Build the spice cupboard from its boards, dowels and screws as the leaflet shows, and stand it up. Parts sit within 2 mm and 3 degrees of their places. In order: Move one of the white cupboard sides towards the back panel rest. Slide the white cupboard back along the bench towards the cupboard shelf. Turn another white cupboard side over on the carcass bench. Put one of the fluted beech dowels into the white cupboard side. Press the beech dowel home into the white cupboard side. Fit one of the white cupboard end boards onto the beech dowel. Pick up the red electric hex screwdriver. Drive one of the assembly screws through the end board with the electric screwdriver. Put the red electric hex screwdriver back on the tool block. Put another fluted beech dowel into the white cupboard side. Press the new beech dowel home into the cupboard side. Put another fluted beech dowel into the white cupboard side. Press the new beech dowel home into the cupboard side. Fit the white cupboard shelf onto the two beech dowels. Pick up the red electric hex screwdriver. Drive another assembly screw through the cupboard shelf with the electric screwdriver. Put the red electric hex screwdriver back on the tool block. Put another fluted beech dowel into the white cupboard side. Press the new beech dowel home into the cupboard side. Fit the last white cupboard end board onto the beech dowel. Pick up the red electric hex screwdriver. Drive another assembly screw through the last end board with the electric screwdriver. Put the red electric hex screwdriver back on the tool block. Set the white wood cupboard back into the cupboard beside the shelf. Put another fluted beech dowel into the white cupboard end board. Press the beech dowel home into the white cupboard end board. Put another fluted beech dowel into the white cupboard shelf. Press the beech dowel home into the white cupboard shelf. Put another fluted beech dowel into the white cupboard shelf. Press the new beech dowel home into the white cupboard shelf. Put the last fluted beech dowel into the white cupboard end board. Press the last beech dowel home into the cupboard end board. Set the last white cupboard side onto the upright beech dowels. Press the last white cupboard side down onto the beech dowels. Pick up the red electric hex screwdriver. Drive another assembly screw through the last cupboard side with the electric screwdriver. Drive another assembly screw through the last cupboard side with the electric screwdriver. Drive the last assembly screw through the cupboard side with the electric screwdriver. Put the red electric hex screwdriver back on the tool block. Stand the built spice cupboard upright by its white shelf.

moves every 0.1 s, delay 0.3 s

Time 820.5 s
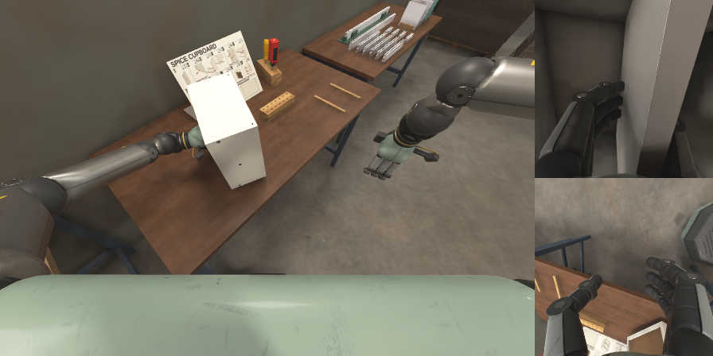C558 R589624348509597524457525413063t500459645i523540647m500540647r477539647e634530283 L468628384598500522499600504010t500520645i523493646m500493645r477492644e385587293 E500557

hold
hold
hold
L501493498
L502492498
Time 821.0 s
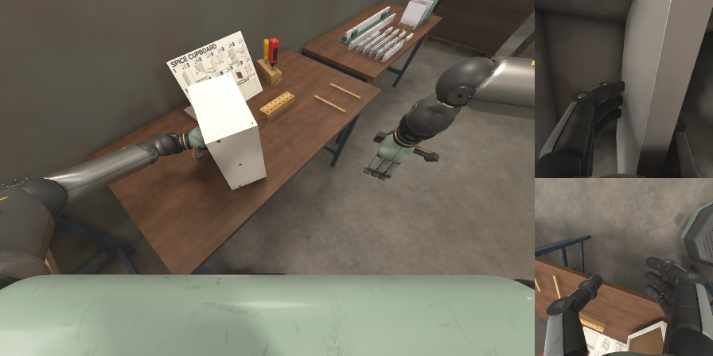C558 R589624348509597524457525413063t500459645i523540647m500540647r477539647e634530283 L468628384597500523499600504010t500520645i523493646m500493645r477492644e385587293 E500557

hold
hold
hold
hold
L501496498497500502500
L501498498495500504500
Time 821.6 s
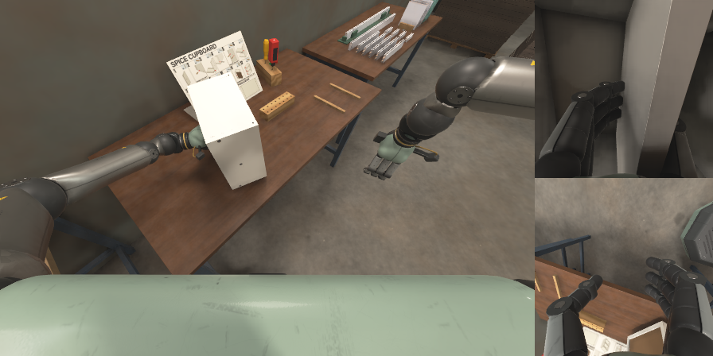C558 R589624348509597524457525413063t500459645i523540647m500540647r477539647e634530283 L469628384597500523499600504010t500520645i523494646m500493645r477492644e385587293 E500557

L500499498495501505500
L500500498495500505500e500489508
L500500499496500504500
L500501498
L500500498
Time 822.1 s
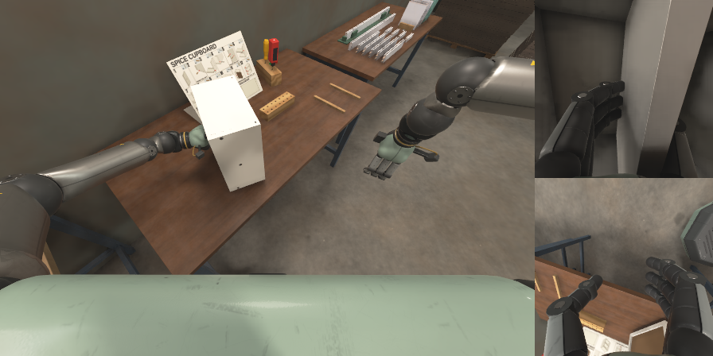C558 R589624348509597524457525413063t500459645i523540647m500540647r477539647e634530283 L469630384597507522494600497010t500520645i523494646m500493645r477492644e384585294 E500557

L500501498
L500501498
L500500498
L500498498
L500498498
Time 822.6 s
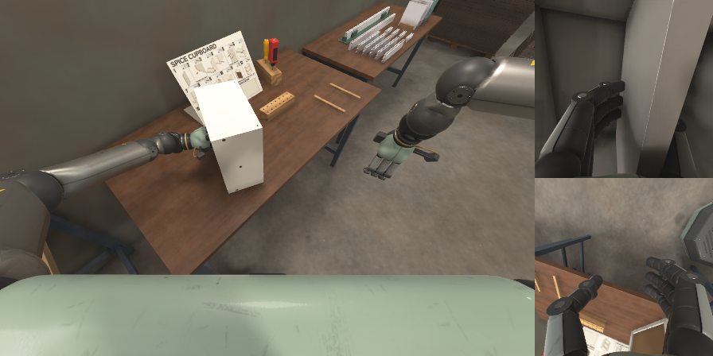C558 R589624348509597524457525413063t500459645i523540647m500540647r477539647e634530283 L469633384597510522491599494010t500520645i523494646m500493645r477492644e385584295 E500557

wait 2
L500501498t500476489i500510495m500510495r500509496
Lt500501500i500501500m500501500r500501500
Li500499500m500499500r500499500
Lt500501500
hold
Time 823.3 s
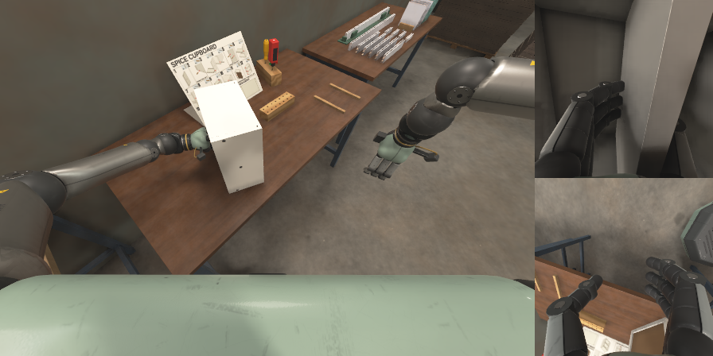C558 R589624348509597524457525413063t500459645i523540647m500540647r477539647e634531283 L469634384597509522492600495010t500520645i523493646m500492645r477491645e386585296 E500557

Lt500500499i500499500m500499500r500499500
Lt500504500i500495500m500495500r500495500
Lt500509499i500486499m500486500r500487500
Lt500512500i500480499m500480500r500482501
Lt500511500i500482500
L500499499t500506500i500489501m500491501r500491501
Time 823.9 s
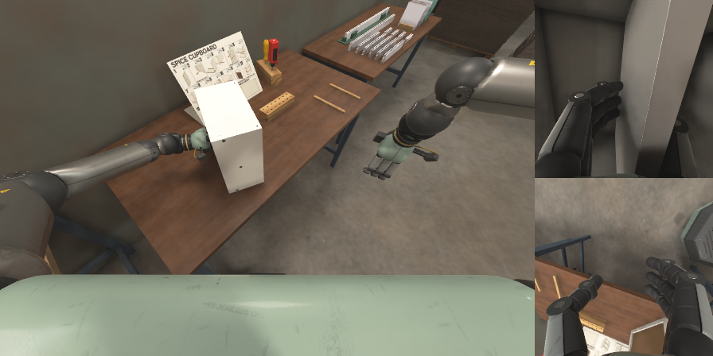C558 R589624348509597524457525413063t500459645i523540647m500540647r477539647e634531284 L469634385597510522491599494018t500524645i523489647m500488646r477487645e386585297 E500557

Lt500502500i500496501
Lt500499500
Lt500498500
hold
Lt500498500
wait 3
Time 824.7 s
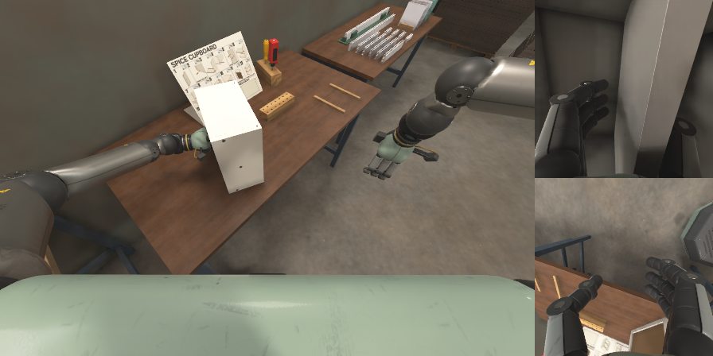C558 R589624348509597524457525413063t500459645i523540647m500540647r477539647e633531284 L469634385597510522491599494045t500532645i523470647m500470647r477471646e386585297 E500557

L499500499
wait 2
L500499499
hold
L498499498
L490499495
L480499491
L471499488
L467499486
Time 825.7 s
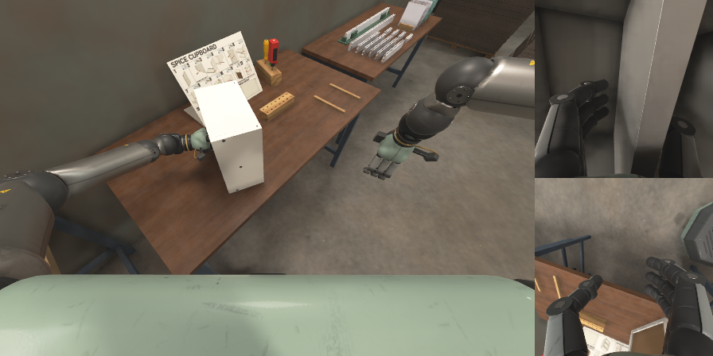C558 R589624348509597524457525413063t500459645i523540647m500540647r477539647e633531284 L468635385597510522491599494044t500532645i523470647m500470647r477471646e386585296 E500557

L466499485
L467499485
L465499485501500501500
L466498485502500503500
L472495484508500512500
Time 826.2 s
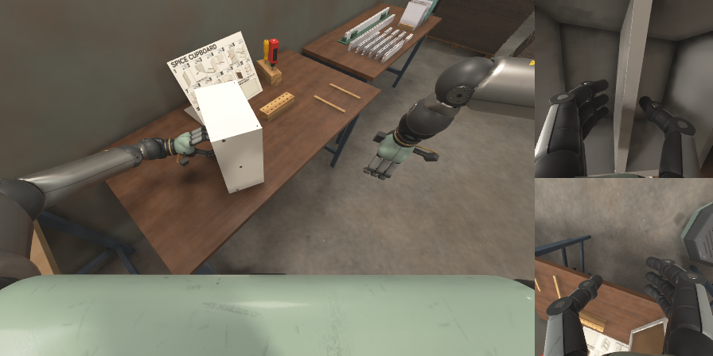C558 R589624348509597524457525413063t500459645i523540647m500540647r477539647e634531284 L454635379597510522491599494044t500532645i523470647m500470647r477471646e379582290 E500557

L478492484515500522500
L483491483518501527500
L486492483518503528500
L487491484517505529500
L487491485516507530500e490468486
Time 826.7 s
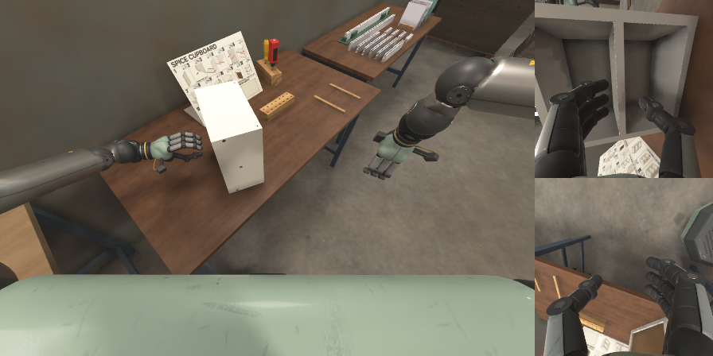C558 R589624348509597524457525413063t500459645i523540647m500540647r477539647e634531284 L437634371594524525473596507044t500532645i523470647m500470647r477471646e368571281 E500557

L488492485514510530500e494475490
L488492485513511530500e496481490
L488492485511512530500e498485494
L488491486510513530500
L489491486508515530500
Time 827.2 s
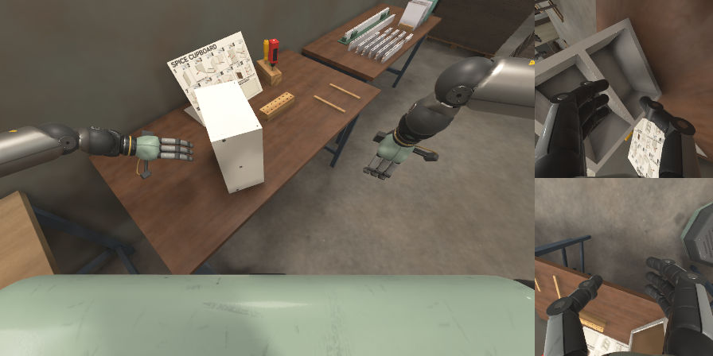C557 R589624348509597524457525413063t500459645i523540647m500540647r477539647e634531284 L429631363572562531431562538044t500532645i523470647m500470647r477470646e361553271 E500557

L489491486506516531500
L489492487504517530500
L490492487502518530500
L490493486499517529500
L490493487498516527500e516482530
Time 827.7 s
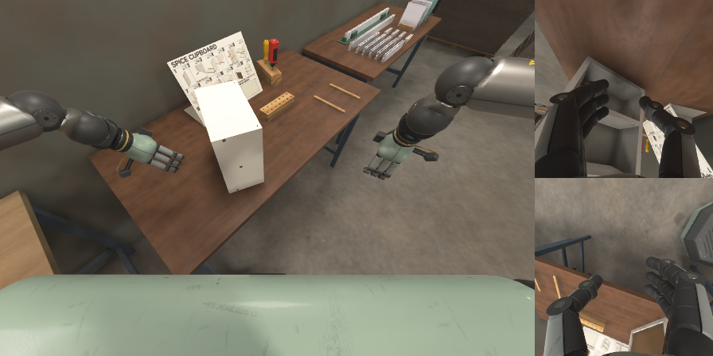C557 R589624348509597524457525413063t500459645i523540647m500540647r477539647e634531284 L421627355537588531424509565044t500532645i523470647m500470647r477470646e360546269 E500557

L493495490497513521500e515482526
L496496493497509515500e512489521
L498498496498505508500e508494513
hold
hold
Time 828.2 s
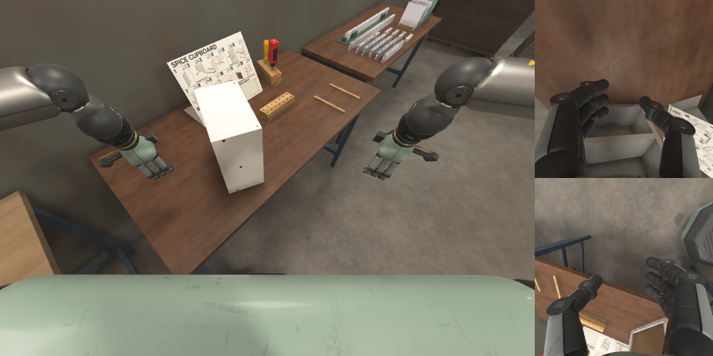C557 R589624348509597524457525413063t500459645i523540647m500540647r477539647e633531284 L414624348498597525452477584044t500532645i523470647m500470647r477470646e365537280 E500557

hold
hold
hold
L501500499
L502500499
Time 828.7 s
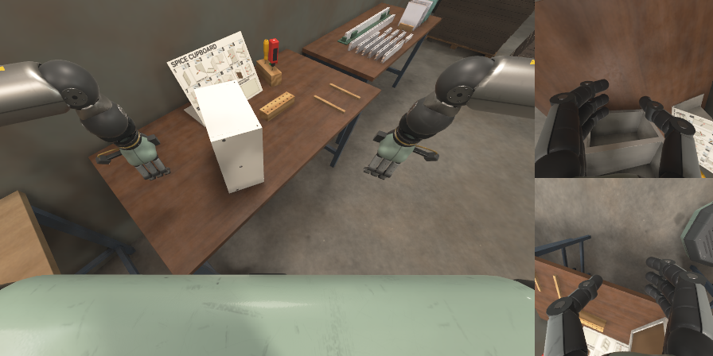C557 R589624348509597524457525413063t500459645i523540647m500540647r477539647e634530284 L414624347492597524457475587044t500532645i523470647m500470647r477470646e367536282 E500557

hold
hold
hold
hold
hold
hold
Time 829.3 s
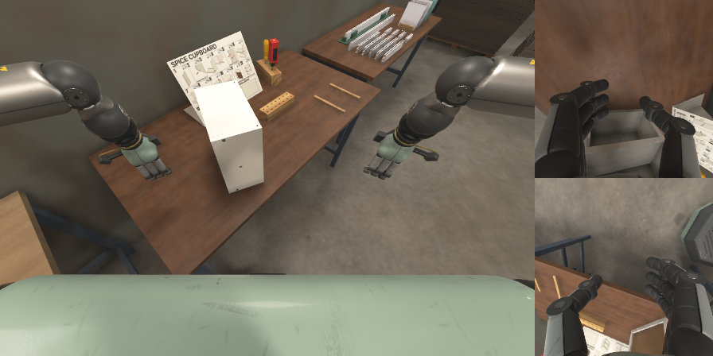C558 R589624348509597524457525413063t500459645i523540647m500540647r477539647e633530284 L414624347492597524457475587044t500532645i523470647m500470647r477470646e368536283 E500557

hold
hold
hold
hold
hold
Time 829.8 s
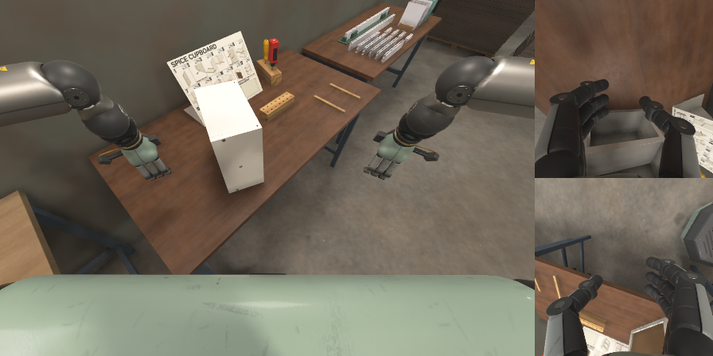C558 R589624348509597524457525413063t500459645i523540647m500540647r477539647e633530284 L414624347492597524457475587044t500532645i523470647m500470647r477470646e368536283 E500557

done
